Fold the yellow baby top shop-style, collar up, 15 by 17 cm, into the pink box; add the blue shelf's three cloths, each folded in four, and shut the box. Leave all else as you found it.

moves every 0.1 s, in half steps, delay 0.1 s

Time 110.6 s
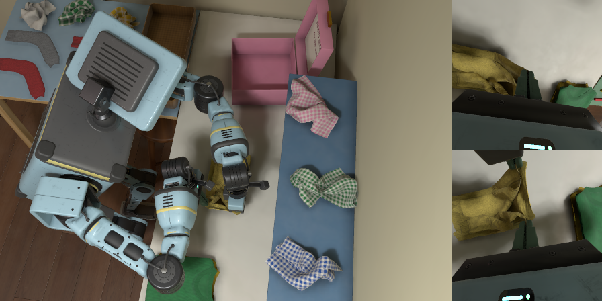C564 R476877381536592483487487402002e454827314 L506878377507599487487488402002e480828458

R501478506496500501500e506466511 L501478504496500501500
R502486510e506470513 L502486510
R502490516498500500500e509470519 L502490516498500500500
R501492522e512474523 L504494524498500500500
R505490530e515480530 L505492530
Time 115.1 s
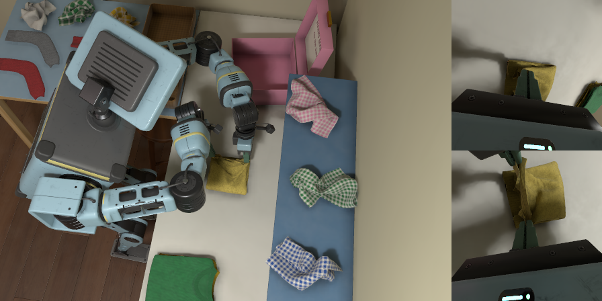C564 R482892432535590474487477403002e466825372 L512893428504594467487468406002e476843515

R500520512 L502522512498500500500
R500520510 L502520510498500500500e494504511
R502516510 L501516508498500500500
R501512508 L501514508498500500500
R499510506 L501512506498500500500
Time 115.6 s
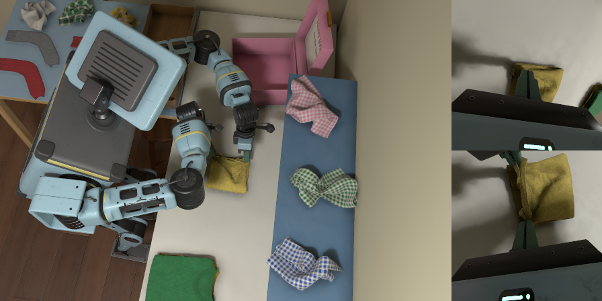C564 R482897435535590474487477403002e466828375 L512898431504594466487467407002e475845518

R499506504
hold
R500500500500500502500 L500500500
hold
hold
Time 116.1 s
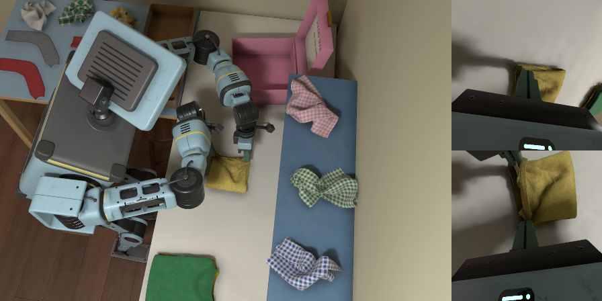C564 R482897436534590474487477403002e466828376 L512899431504594465487466407002e474846518

hold
hold
hold
hold
hold
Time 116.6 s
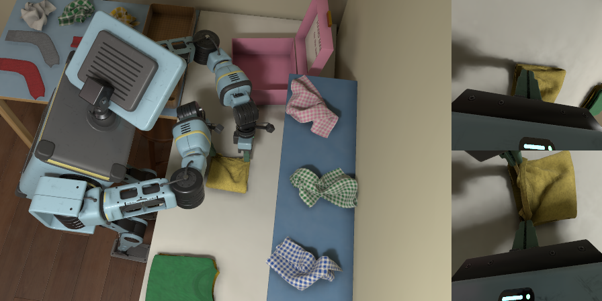C564 R482897436534590474487477403002e466828375 L512899431504594466487466407002e474846518

hold
hold
hold
hold
hold
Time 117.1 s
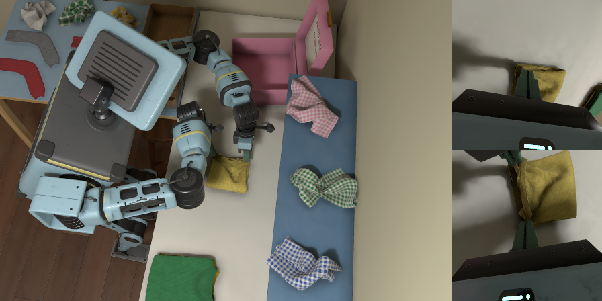C564 R482897436534590474487477403002e466828375 L512899431504594466487466407002e474846518

hold
hold
hold
hold
hold
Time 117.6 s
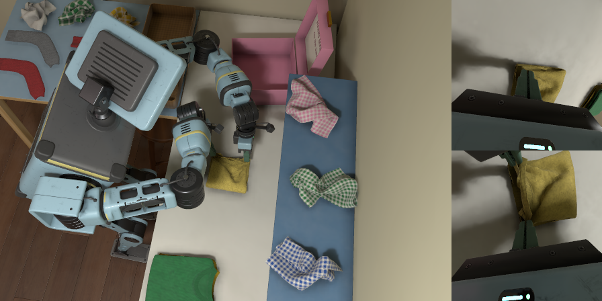C564 R482897436534590474487477403002e466828375 L512899431504594466487466407002e474846518

hold
hold
hold
R501502504504500499500 L503502504
R499504508510502498500 L505504507
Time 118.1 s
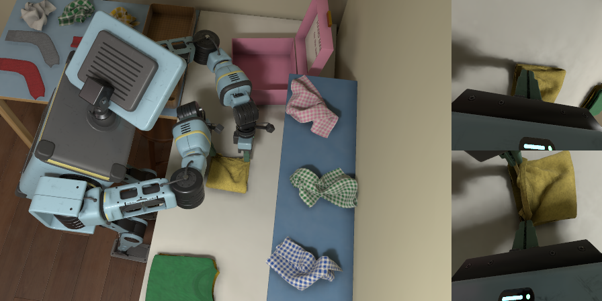C564 R482897436534591475487478403002e466828375 L513899432504594466487466407002e474846518

R499506508512500498500 L507504509502498500500
R502504510510500498500 L507504509504498499500
R502504512510500498500 L505504509504500499500
R500504512510500498510 L506504511504500497510
R500504510510500498508 L506502511506500497508
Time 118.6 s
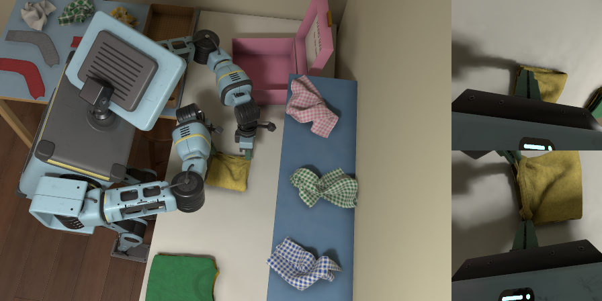C564 R482899439536592484487488402004e466830373 L514900434504595468487469406006e474845519

R502502510508500499516 L503502510510500498514
R503502508508500499500 L502502510512500498500
R503502510508500499516 L500502510512500498516
R502502510506500499500 L500502510512500498500
R502500510506500499510 L502500510512500498510
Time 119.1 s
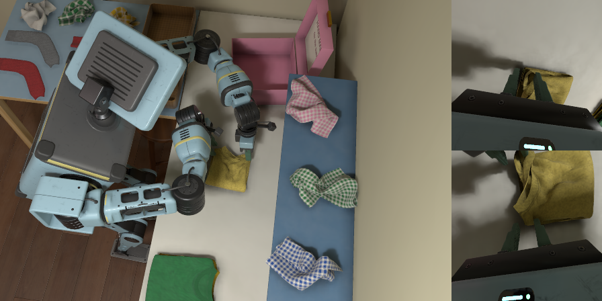C564 R483899441537592490487495401030e466831372 L514901437506597477487478403030e475844517

R502500512508500499500e501496496 L502500510512500498500
R502500512508500499500 L502500510512500498500
R502500512508500499500 L502502512510500498500
R502500514508500501500 L502500514510500498500
R504500514508500501500 L500500514510500500500
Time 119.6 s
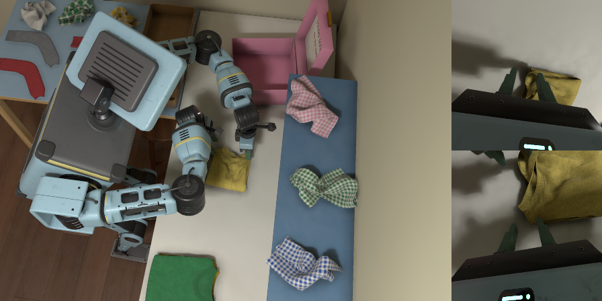C564 R483899444537593497486502401040e466831371 L515901440507599487486488402040e476843515

R504500516510500498500 L502500514508500499500e504486497
R502500516510500498500 L502500514508500499500
R502500516510500498500 L500500516510500498500
R502500514510500498500 L500500514510500498500
R502500510508500499500 L500500512508500499500
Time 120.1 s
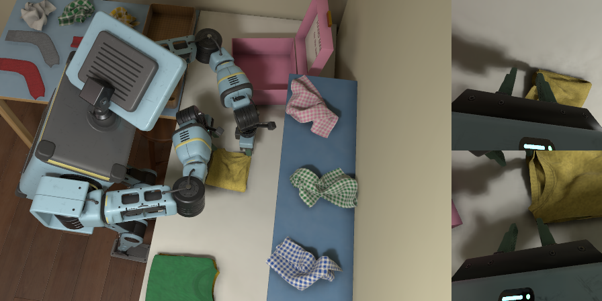C564 R484899449538592506487512402040e466834370 L515901444508600496486497401040e477840515

R501494506506500499500 L500494510506500499500
R501488504 L499488508
R498480502502500500500 L499482506
R496474503502500500500 L501474504
R496468503504500499500 L501468504
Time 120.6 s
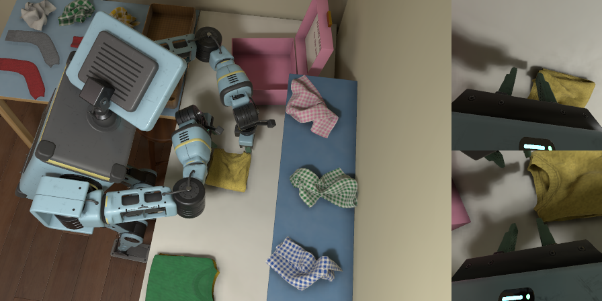C564 R484895450539592509487515402040e467832369 L515897446509600499486500401040e477838516

R496466503e501478496 L499466504
R496468503502500500500 L499466506
R494472503 L500468510500500500503
R493476495498500500500 L498470512
R492478489496500501500 L498472516
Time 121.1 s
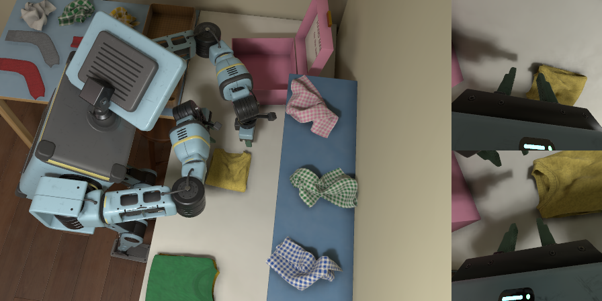C564 R483888450539591510487517402040e467829369 L515889448509600499486500401043e477835517

R489478479494500501500 L497470523
R487480470492500501500 L496468529500498500505
R486482462492500501500 L495468535
R483482456494500501500e501480467 L496468539500500502503
R482482448494500501500e500478462 L496468541
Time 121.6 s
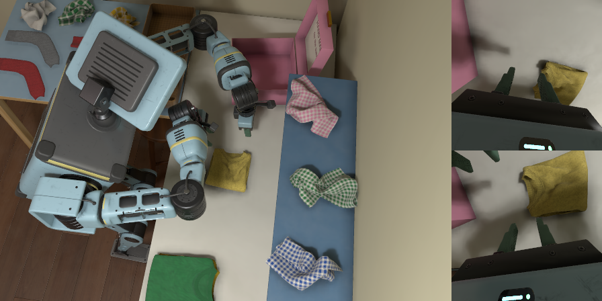C564 R479882441538592505487511401040e467823363 L514880456509600499487500401051e473830525

R481482444492500501500e500478458 L494470541500500500503
R483484440492500501500 L494474541
R482484438492500501500 L496474541500500500503
R484486436492500501500 L496474537
R484488438494500501500 L495478533502500500503e485484521
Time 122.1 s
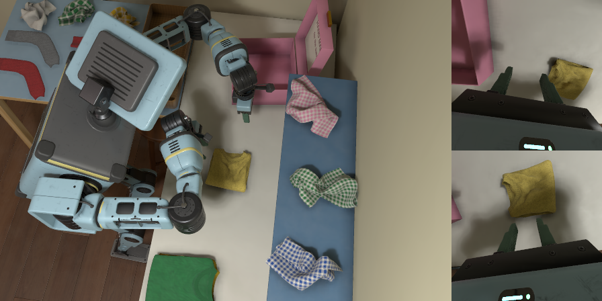C564 R474878427538593499487505401040e467820353 L513873466509600498487499401057e469828532

R487490439494500501500 L496484525
R489490439494500501500 L499488518
R490490437e485484444 L500492510
R492492432
R491494429498502500500
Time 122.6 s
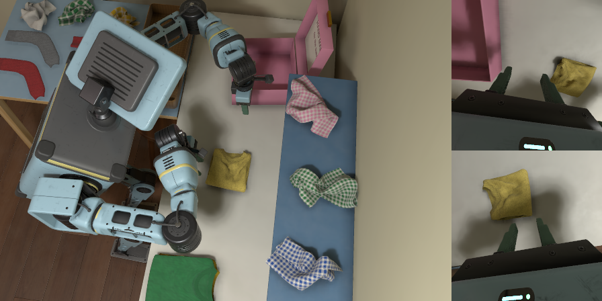C564 R471875408537593496487501401040e463816335 L512869472509600499487500401060e466825536

R491494427
R491494427
R491494431
R493496442e467494440
R496496458
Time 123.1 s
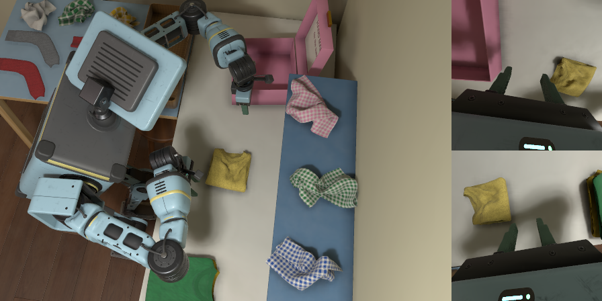C564 R468873390537593495486500401040e454816316 L512869471509600499487500401060e466825536

R497498478
hold
hold
hold
L496504488500502502500
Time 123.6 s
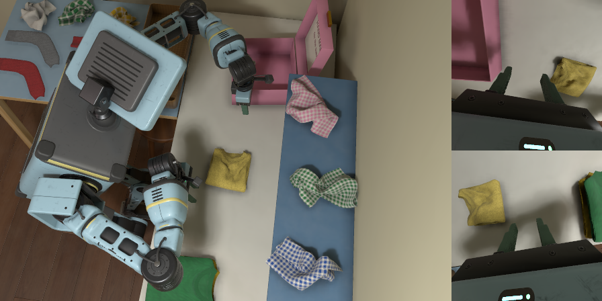C564 R468873387537593495486500401040e453816313 L512869472509600499487500401060e466825536

L490510473501502504503
L486514464501502504500
L486514460
L485516454500502502500
L482518450501502504500
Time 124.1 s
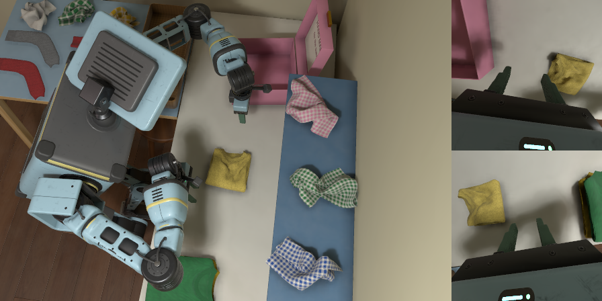C564 R468873387537593495486500401040e453816313 L509873462506600499485500401063e470827530

L482518446501502504500
L482518446501502504504e522502460
L481520444e521502462
L481520444498502502503
L480522446499502504500
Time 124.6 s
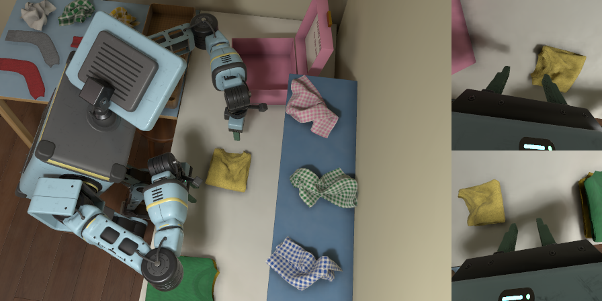C564 R468873387537593495486500401040e453816313 L504877449503600500483500401069e475828521

L482520448501502504500
L484522450
L485522454500502502503
L485522456
L485522456
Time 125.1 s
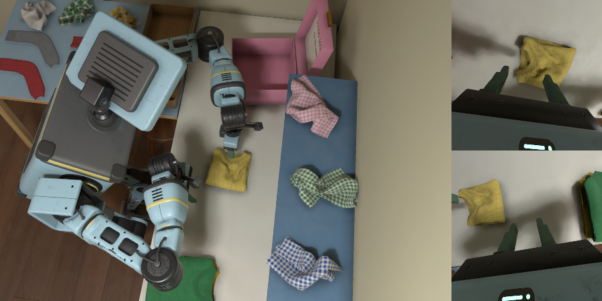C564 R468873387537593495486500401040e453816313 L499884434500600500482500402072e480832508

L487524455
L487526453500500500503e508508460
L487526457e506506463
L490524463
L492526473
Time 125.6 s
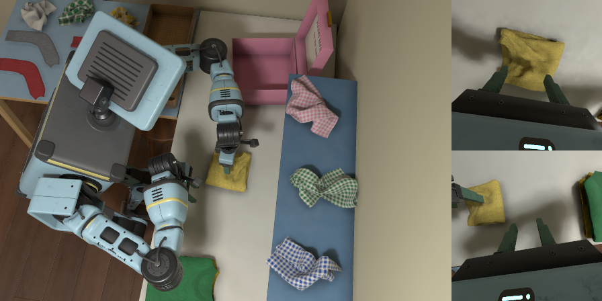C564 R468873387537593495486500401040e453815313 L496890422500600500482500402075e482835498

L495526483
L497524490
L500524498
L500526500
L500526500
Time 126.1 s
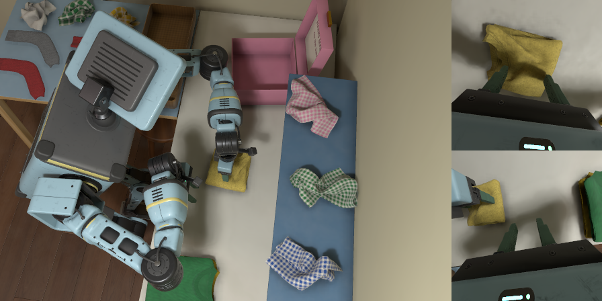C564 R468873387537593495486500401040e453815313 L495897420500600500482500402075e482838495

L500524500
L502524500
L500522500
L500520500
L500516500
